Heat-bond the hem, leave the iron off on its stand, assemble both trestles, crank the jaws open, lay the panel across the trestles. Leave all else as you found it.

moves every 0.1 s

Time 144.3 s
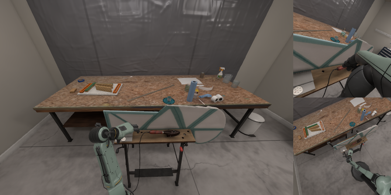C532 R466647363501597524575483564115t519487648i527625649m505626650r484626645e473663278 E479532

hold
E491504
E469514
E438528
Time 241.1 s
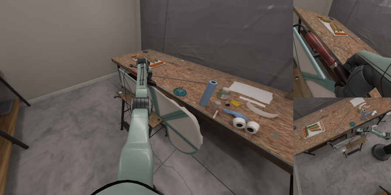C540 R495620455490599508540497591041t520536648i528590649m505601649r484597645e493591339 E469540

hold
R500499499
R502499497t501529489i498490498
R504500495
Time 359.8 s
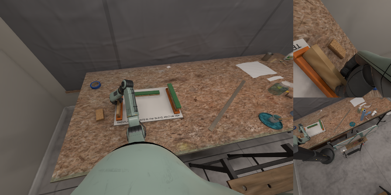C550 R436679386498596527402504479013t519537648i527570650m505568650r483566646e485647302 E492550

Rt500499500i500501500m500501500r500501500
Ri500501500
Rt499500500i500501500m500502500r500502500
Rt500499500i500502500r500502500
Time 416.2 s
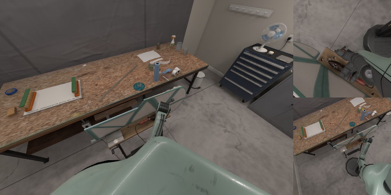C550 R524685378474550582534585459000t577607598i522590654m505586650r484586646e499662265 E440550

R466478527499495494500t450431546i502487498m500485500r500489500
R469480525499495495500t451431546i501489499m500486500r500489501
R477486517499496496500t455433542m500495499r500494500
R487491510t460427542i499502500m500502500r500500499
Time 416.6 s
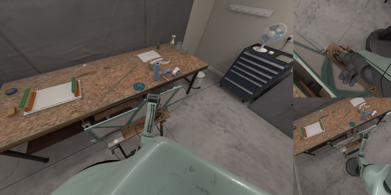C550 R511677388472554579544581460000t558612605i522576653m505571650r484573646e496659276 E440550

R495496504500499500500t468419541m500507500r500505499
Rt482422541i499514502m500510500r500509500
R500500499t482417543i497518502m500511499r500510500
Rt481411544i498526503m500511500r500511500
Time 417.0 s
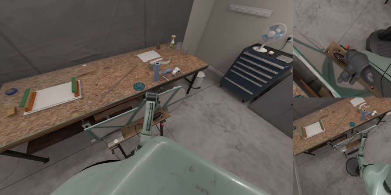C550 R510676389472554579544580460000t545612600i523566651m505581650r484581646e496658277 E440550

Rt481408545i496526503m500511500r500511500
Rt481404545i498531503m500510500r500511500
Rt481401545i497534502m500510500r500510500
Rt486400545i497538500m500510500r500511500
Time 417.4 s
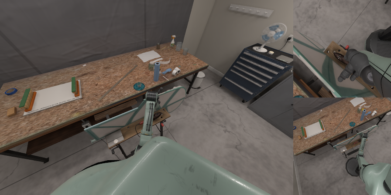C550 R510676389472554579544581460000t546612600i523570652m505595650r484595646e496658277 E440550

Rt483399545i498536500m500511500r500511500
Rt482392546i497541499m500511500r500511500
Rt482390547i498537498m500511500r500510500
Rt483389548i497538497m500511500r500510500
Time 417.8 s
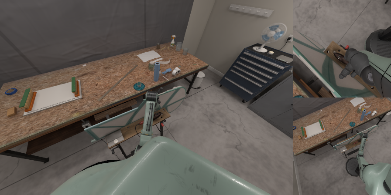C550 R510676389472554579544581460000t546611598i522582654m505609650r484610646e496658277 E440550

Rt482382547i497540495m500511500r500511500
Rt481381547i499537496
Rt485384548i496535496
Rt485385548i499534496
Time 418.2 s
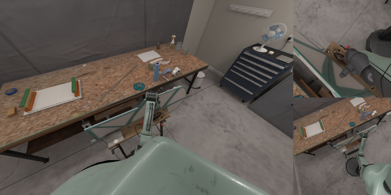C550 R509676389472554579544581460000t547611598i521585654m505620650r483620646e496658277 E440550

Rt481382547i497534496
Rt481383549i502522496
Rt483386551i503518497
Rt482384550i503517497
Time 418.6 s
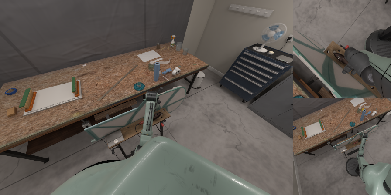C550 R509676389472554579544581460000t545610596i517604653m505620650r483620646e496658277 E440550

Rt486386551i503517497
Rt484386551
Rt482381550i503512498
Rt484384551i503512498
Rt485386552
Rt484381550
Rt484383551i504513497
Rt484387552i504511498
Rt482383551
Rt487386552
Rt486387552
Rt484385552
Rt483381551
Rt484383552
Rt484385552
Rt483382551
Rt488383552
Rt484386552
Rt484389553
Rt485388553
Rt483383552
Rt486383552
Rt484388553
Rt483383552
Rt482383552
Rt486384552
Rt487385552
Rt486387553
Rt484388553
Rt482383552
Rt487385552
Rt484384552i504512498
Rt483381551
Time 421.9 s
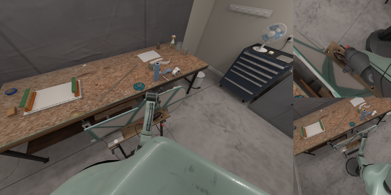C550 R509676389472554579544581460000t544610594i517609652m505621650r483620646e496658277 E440550

Rt483381551
Rt488383552i504513497
Rt484387553
Rt485389553i504514497
Rt487387553i504512497
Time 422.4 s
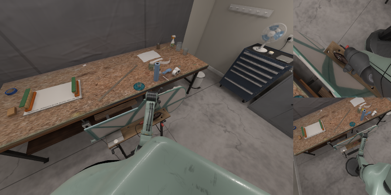C550 R509676389472554579544581460000t543610594i517612651m504623650r483620646e496658277 E440550

Rt485385553
Rt484381552
Rt486383553i504510498
Rt486384553
Rt486383553
Rt487383553
Rt486384553
Rt485384553
Rt485381552
Rt490383553
Rt485380552
Rt485381552
Rt487388554
Rt488388554
Rt489385554
R499503503499500499500t484405553i504486503m502472501r500479501
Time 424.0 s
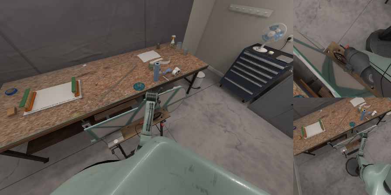C550 R509676389472554579544581460000t542609593i517614650m504623649r483620646e496658277 E440550

R497510510498500498500t485404553i503490503m502475501r500480501
R494517517496501498500t486408553i503491503r500482500
R493520522494502497500t484403553i503502501m502490499r500494499
R492520525494502496500t487412552i505491501m501487499r500491499
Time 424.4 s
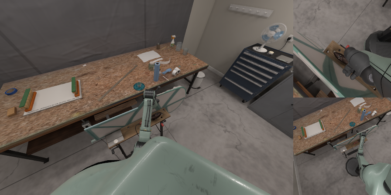C550 R508683395475560576546577455000t543609593i517606653m504600650r484598646e495655283 E440550

R492520525494502496500t487409552i503495501m501493499r500496499
R493520523493502496500t488414552i504490501m501491499r500493499
R495520519493502496500t486413552i504496501m501497500r500499500
R497520516493502496500t483414552i503493501m501493500r500495500
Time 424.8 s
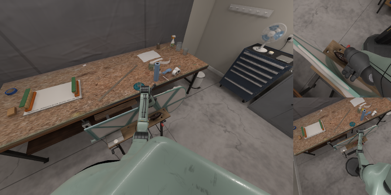C550 R505693405480568570549569447000t543609593i517600653m504593650r484591645e492649295 E440550

R498520513492502496500t483411552i503498501m501498500r501500500
R499518510492502496500t484416552i503494501m501494500r500497500
R500517507493503496500t484413552i503497501m501498500r500501500
R502514503493503496500t487417552i504490501m501494500r500497500
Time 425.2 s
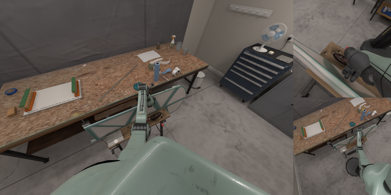C550 R505702410487577562551559438000t543609593i517602653m504591651r484589645e491641305 E440550

R503509498494502496500t483411552i503496501m501499500r500502500
R504505496496501497500t484416552i503491501m501495499r500498500
R504503493497501498500t484413552i504494501m500500499r500502500
R504502493497502499500t483414552i502491501m501496500r500497500
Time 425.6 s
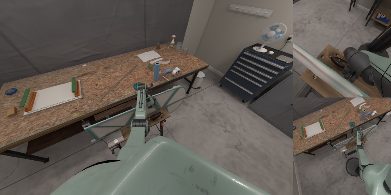C550 R507705408492582557552552433000t544609594i517602653m504590650r484589645e490638308 E440550

R504502492497502499500t483412552i502494501m501499500r500501500
R504501492497502499500t485420551i503489501m501496500r500498500
R505501491497501498500t486416551i503496501m501500500r500502500
R505500491497501498500t484418551i503492501m501496499r500498500
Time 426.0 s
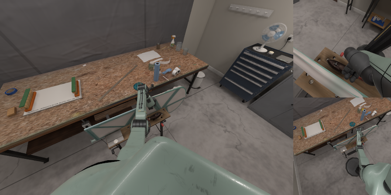C550 R509705404495584553552548429000t544609594i517601653m504590651r484588645e490638307 E440550

R504500491497502499500t485418551i502493501m501497499r500499500
R504500492498502499500t481417551i505522496m501495499r500497500
R504501492498501498500t481417552i505519497m501494500r500495500
R504501492497501498500t482420551i505510498m501491500r500495500
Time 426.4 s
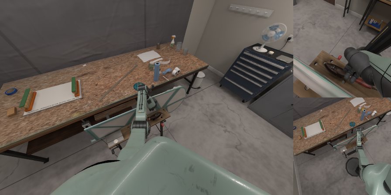C550 R511706400498586550551544426000t543610594i516618650m504586650r484585645e490640306 E440550

R504500492497502499500t482422551i505497501m500495500r500495500
R505500492497502499500t483425551i505497501m500494500r500494500
R505501491t483426551i505499501m500494500
R504501493499501499500t482426551m501494500r500495500
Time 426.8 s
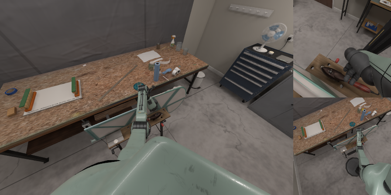C550 R513706396500588547550541424000t543610595i517614651m504579650r484578645e491640305 E440550

R502500496499501500500t482426550m501494499r500495500
Rt482426550m501495499
Rt482426550m501496500r500497500
Rt482429550i505506499m501495500r500496500
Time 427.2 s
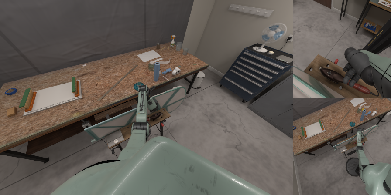C550 R513706395501589546549540423000t543610595i517614651m505573650r484573645e491641305 E440550

Rt482433550i506510498m500495500r500495500
Rt482436550m500495500r500495500
Rt482436549m500495500r500495500
Rt482435548i506503500m500495500r500495500
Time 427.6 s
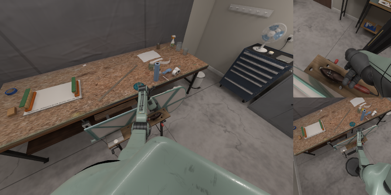C550 R513706396501589546549540423000t543611597i516622648m505567650r484567646e491641305 E440550

Rt482435548i506501501m501500500r499505501
Rt483435548i506499501m500500499r500523500
Rt482435548i507498501m500497500r500497500
Rt482435548i507497501r501493499
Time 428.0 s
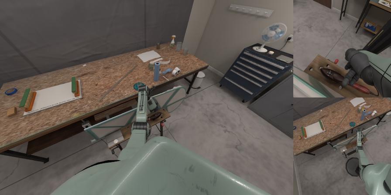C550 R513706396501589546549540423000t543611597i515622648m505564649r483578647e491641305 E440550

Rt482435548i507498501r501493499
Rt482435548i507498502r500499499
Rt483435548r500496500
Rt482435548
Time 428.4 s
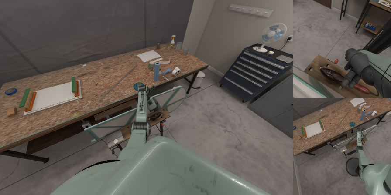C550 R513706396501589546549540423000t543611598i515621648m505561650r484567646e491641305 E440550

Rt482435548i507499501r500495500
Rt482435548
Rt482434548
Rt482434548i507498502
Rt482434548
Rt482434548i507498502
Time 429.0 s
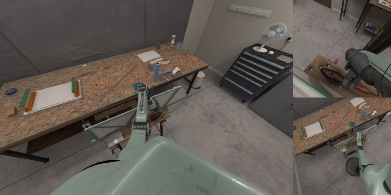C550 R513706396501589546549540423000t543611598i515623648m505561650r484563646e491641305 E440550

Rt482434548i507498502
Rt482434548i507498501
Rt482434548
Rt482434548i507501501r500513501
Rt483434548i507501501m500499499r500523500
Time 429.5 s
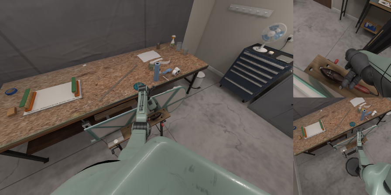C550 R513706396501589546549540423000t542611598i515626647m505561650r484570646e491641305 E440550

Rt483434548i507498502m500501500r500497500
Rt482434548m500501500r500493499
Rt482434548i507496502r500494499
Rt482434548r500499499
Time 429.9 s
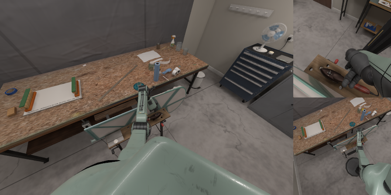C550 R513706396501589546549540423000t542611598i515624648m505562650r483569645e491641305 E440550

Rt482434548r500496500
Rt483434548i507497502
Rt483434548i507497502r500495500
Rt483434548
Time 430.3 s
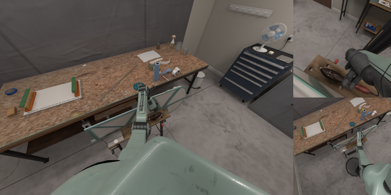C550 R513706396501589546549540423000t542611598i515623648m505562650r483564645e491641305 E440550

Rt483434548
Rt483434548
Rt483434548
Rt483434548i507501501r500506501
Rt483434548i507499502m500499500r500524500
Rt483434548i507499502
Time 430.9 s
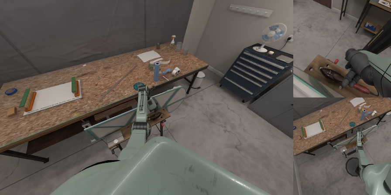C550 R513706396501589546549540423000t542611598i515627647m505562650r483578646e491641305 E440550

Rt483434548
Rt483434548
Rt483434548
Rt483434548
Rt483434548
Rt483434548
Rt483434548
Rt483434548
Rt483434548
Rt483434548
Rt483434548
Rt483434548
Rt483434548
Rt483434548
Rt483434548
Rt483434548
Rt483434548
Rt483434548
Rt483434548
Rt483434548
Rt483434548
Rt483434548
Rt483434548
Rt483434548
Rt483434548
Rt483434548
Rt483434548
Rt483434548
Rt483434548
Rt483434548
Rt483434548
Rt483434548
Rt483434548
Rt483434548
Rt483434548
Rt483434548
Rt483434548
Rt483434548
Rt483434548
Rt483434548
Rt483434548
Rt483434548
Rt483434548
Rt483434548
Rt483434548
Rt483434548
Rt483434548
Rt483434548
Rt483434548
Rt483434548
Rt483434548
Rt483434548
Rt483434548
Rt483434548
Rt483434548
Rt483434548
Rt483434548
Rt483434548
Rt483434548
Rt483434548
Rt483434548
Rt483434548
Rt483434548
Rt483434548
Rt483434548
Rt483434548
Rt483434548
Rt483434548
Rt483434548
Rt483434548
Rt483434548
Rt483434548
Rt483434548
Rt483434548
Rt483434548
Rt483434548
Rt483434548
Rt483434548
Rt483434548
Rt483434548
Rt483434548
Rt483434548
Rt483434548
Rt483434548
Rt483434548
R498499502501499500500t483434548
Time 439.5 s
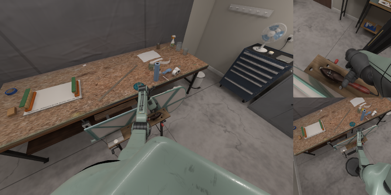C550 R513706396501589546549540423000t543611598i515629646m505561650r483586645e491641305 E440550

R495496507504498502500t483434548
R492493511508497504500t483434548
R491491515510496505500t483434548
R490489516512495506500t483434548
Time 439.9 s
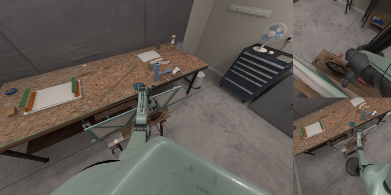C550 R509703402493582557550552431000t543611598i515629646m505562650r483587645e491642303 E440550

R490486514512494506500t483434548
R492482506512495506500t483437548
R496476496512496506500t483438548
R500473485511496506500t483434548
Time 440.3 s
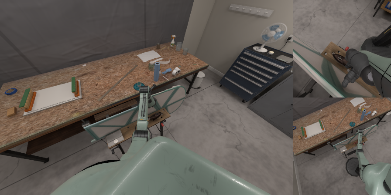C550 R506693403481570569549568445000t543611599i515629646m505561650r483587645e492648295 E440550

R505471476510497506500t482434547
R507471472509497505500t482438547
R508473471508497505500t483437547
R507476475507498504500t483434547
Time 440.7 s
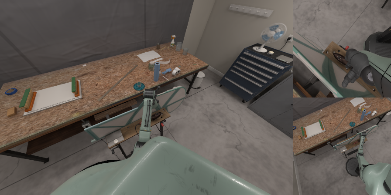C550 R509680392474558577546578457000t543611599i515629646m505561650r483587645e495656282 E440550

R506483482505499503500t482434547
R504490488503499502500t482434547
Rt483434547
Rt483434547
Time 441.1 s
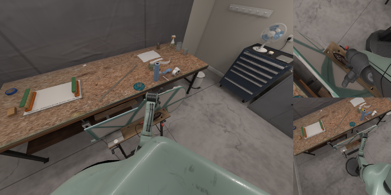C550 R510676388472555579545580460000t543611598i515629646m505561650r483587645e496659276 E440550

Rt483434547
Rt483434548
Rt483434548
Rt488438547i507495503
Rt503447543i507503500m500509503r500501500
Rt517473529i508521490m498541509r499517503
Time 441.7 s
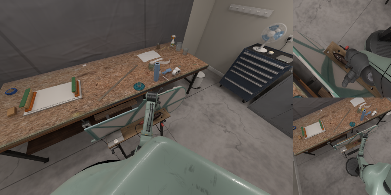C550 R510676388472555579545580460000t546612600i515630646m505563650r483587645e496658276 E440550

Rt529481516i508536477m499581500r498543499
Rt527494496i508535474m501601474r496563486
Rt510520474i508521481r496558476
Rt502521476i507507493m502533478r497540475
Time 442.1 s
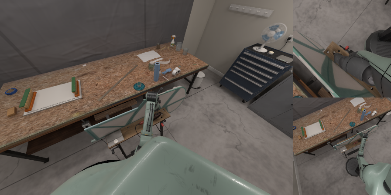C550 R510676388472555579545580460044t577606603i527668621m505670636r479652634e496658276 E440550

Rt493515486i505504495m501511490r498519484
Rt495507494i503504495m500508492r499509491
Ri502503496
Rt512491506i500497503m500500499r500501499
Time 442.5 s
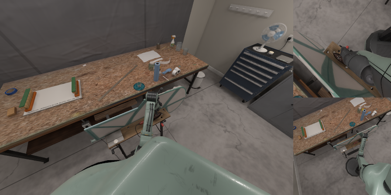C550 R510676388472555579545580460035t571621589i532669620m506684623r477673617e496658276 E440550

Rt524459529i498486513m500482515r502493508
Rt509423549i496468523m500466522r503483515
Rt464398552i496467520m500455520r505470520
Rt428406530m499466510r504465519
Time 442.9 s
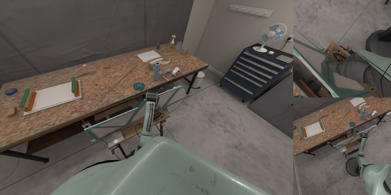C550 R510676388471555579545580461076t581546639i528635645m506648645r481654633e496658276 E440550

Ri499490504m500478504r503475512
Rt474475498r501486505
Rt493491497r501494502
R499501501t495502500i500498500m500496501r500495501
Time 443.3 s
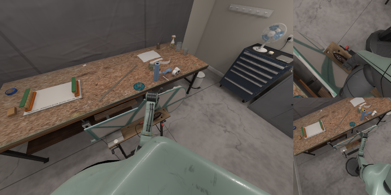C550 R510676388472555579545580460115t525489648i527623650m506626649r484628645e496658276 E440550

R497507509499501499500i500497500m500494500r500494501
R495514517497501498500t497506501i500497500r500495500
R493519522495501497500i500501498m500495500r500496500
R492520525494502497500t500503500m500495500r500496500
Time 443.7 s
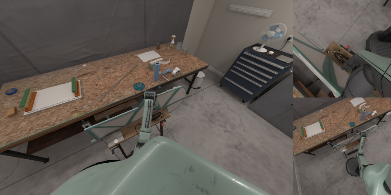C550 R508682394474558577546577457105t520494649i527616652m506620649r484621646e495656282 E440550

R492521525493502496500i500502498r500496500
R493520524493502496500t500503500i500498500m500496501r500495500
R493520520493502496500t500503501m500499501
R496520517493502496500t500510501i500494501m500497500r500495500
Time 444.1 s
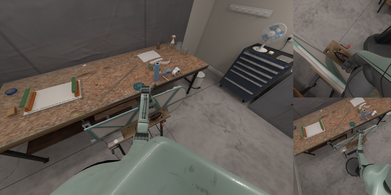C550 R505691404480568571549570448099t520497649i527616650m506615650r484616646e493649294 E440550

R498520514492502496500t500502500i500498500m500497500r500498500
R499519512492503496500t500501499i500497499m500496499r500496500
R500518508493503496500t500500499m500495500r500495500
R501516505493502496500t500504500i500496500m500495500
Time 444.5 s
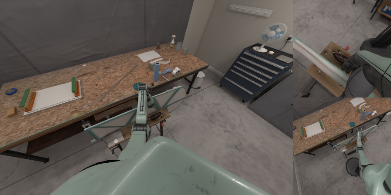C550 R505701409486576563551560438090t520501649i527611650m506611650r484611645e491641304 E440550

R502511500494502496500t499505500i500494500m499495500r500495500
R504506496495502497500t500506500i500492500m499501500r500495500
R504504493496501498500t500504500i501495500m500502500r500495500
R504502493497501498500t500505500i501495500r500494500
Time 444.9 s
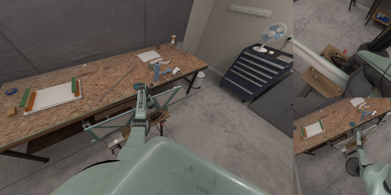C550 R506705408491582557552553433079t520508649i527603650m505609650r484604645e490638308 E440550

R504502492497502498500t500507500i500495500r500495500
R504501491497502499500t500509500i500493500r500494500
R505501491497501499500t500511500r500495500
R505502491498501498500t499510500i500494500r500494500
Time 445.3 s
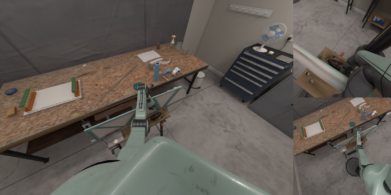C550 R508705405494584554552549429067t520516649i527596650m505609650r484597645e490638308 E440550

R505502491498502498500t500509500i500495500r500495500
R504502491497502499500t500508500i500494500r500494500
R504501492497501499500t500508500i500492500r500492500
R504501492497501499500t500508500i500491500r500490500
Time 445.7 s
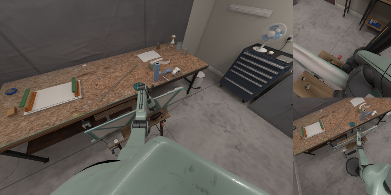C550 R510706401497586550551544426053t520527649i527589650m505609650r484589646e491639307 E440550

R505501492497502498500t500509500i500490500r500490500
R505501491498502498500t500509500i500489500r500490500
R504501491498501499500t500509500i500489500
R504501492498501500500t500506498i500496499m500495500r500509500
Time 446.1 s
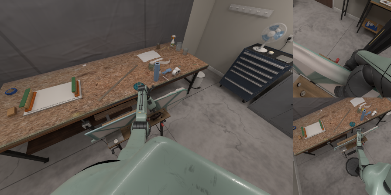C550 R513706397500588547550540423036t520537649i527576650m505609650r484577646e491640306 E440550

Rt501518494i499490497m500489500r500509500
Rt503528489i499484494m500485499r500505500
R500499500t503527489i499483494m500488499
Rt503526489i500481494m500492499r500498500
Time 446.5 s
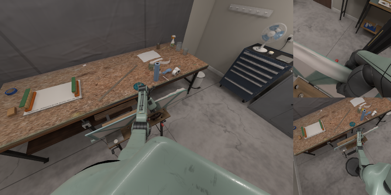C550 R513706395501589546549540423019t520546646i527575650m505595649r484585646e491641305 E440550

Rt503525489i500480493r500497500
Rt503525489i500479493m500497499r500497500
Rt503525489i499478493r500497500
Rt503526489m500498500
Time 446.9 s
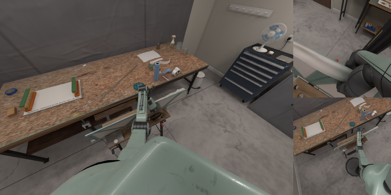C550 R513706395501589546549539422016t520548646i527576650m505590648r484581646e491640305 E440550

Ri499477492m500498500
Rt503527488i499476492m500498500r500498500
hold
Ri500474491m500498500r500498500
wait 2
